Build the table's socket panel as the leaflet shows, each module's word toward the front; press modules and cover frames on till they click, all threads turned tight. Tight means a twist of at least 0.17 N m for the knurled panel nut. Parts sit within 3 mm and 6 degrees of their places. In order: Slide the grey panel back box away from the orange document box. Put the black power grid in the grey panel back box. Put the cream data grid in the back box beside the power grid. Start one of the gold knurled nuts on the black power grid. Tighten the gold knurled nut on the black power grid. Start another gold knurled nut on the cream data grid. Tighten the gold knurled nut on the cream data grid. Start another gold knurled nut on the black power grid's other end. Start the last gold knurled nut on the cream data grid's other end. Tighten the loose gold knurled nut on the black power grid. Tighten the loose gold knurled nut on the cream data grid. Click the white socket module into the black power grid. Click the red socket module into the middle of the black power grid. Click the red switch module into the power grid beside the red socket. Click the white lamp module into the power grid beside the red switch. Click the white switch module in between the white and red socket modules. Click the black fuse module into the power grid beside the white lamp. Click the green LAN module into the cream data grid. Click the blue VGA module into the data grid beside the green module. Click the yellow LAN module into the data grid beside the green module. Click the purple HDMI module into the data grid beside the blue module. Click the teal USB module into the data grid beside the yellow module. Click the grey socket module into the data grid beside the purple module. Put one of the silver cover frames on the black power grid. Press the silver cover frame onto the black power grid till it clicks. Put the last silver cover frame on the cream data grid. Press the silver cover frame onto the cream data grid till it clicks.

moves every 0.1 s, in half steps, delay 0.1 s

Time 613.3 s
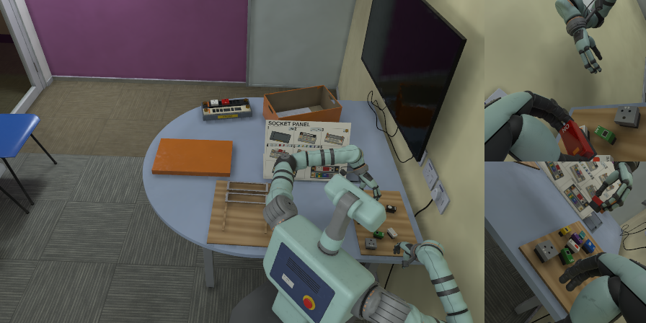C543 R658828469499600498503502600053t513506605i520573605m505572606e678811385 L634813532508597477428521566038t512486604i521436605m506436605e540785553

R485508605502574498500e484504631 L389500521508514499500
R487506605502576498500e472498636 L390500513510516501500
R487506603502576496500e458494634 L399498506512516501500
R487508603502574496500 L412498499512516503500
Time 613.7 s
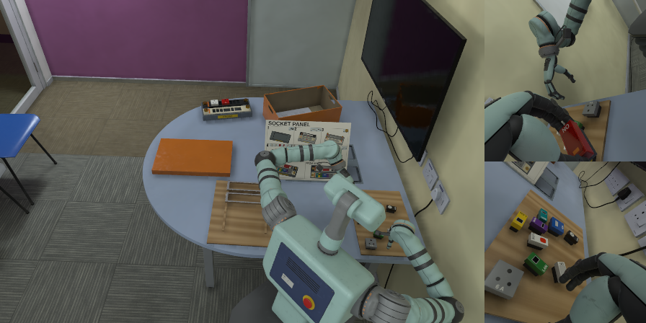C543 R655830493499600498557502582055t513506605i520573605m505573606e672810414 L610813537508598483435518574038t512486604i521436605m506436605e520779552

R487508603502574496500 L430500495510514505500
R488508597502572498500i500501500e423466621 L446500492510512505500
R489512583502562498500e425462601 L443502492512512505500
R491518567502552496500e427468579 L431508489512514505500
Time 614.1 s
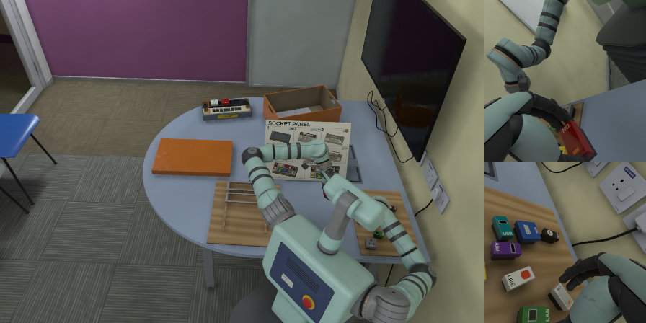C543 R653833513499600498589502546055t513506605i520573605m505573606e660806435 L597814536505599490442511581038t512486604i521436605m506436605e512774550

R493524544502536496500 L431518489512514505500
R496524522502518498500 L443528490510512505500t505463486i497519496
R499514506502508498500 L463534492506508503500
R500504498 L481536494504506502500
